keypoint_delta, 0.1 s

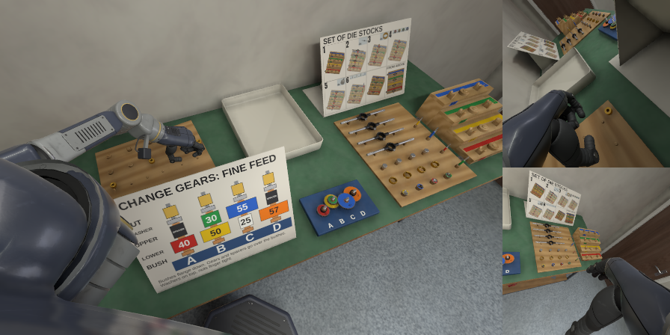R 527 286 134, 0 100 0, 40 0 92, 96, tips 15 -12 123, 21 106 124, 4 106 125, -13 107 122, -28 104 102. L -203 631 464, 1 100 0, -94 0 -35, 19, tips 17 -23 107, 17 -71 108, 6 -43 75, -10 -40 66, -22 -39 59. Base. Head 24 56. Camera 737, 0 83 56, 100 0 0

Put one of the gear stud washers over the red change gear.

R500500500500500500500500500 L462526479501499506495500494t500500500i500500500m500500500r500500499l501500501 B500500500
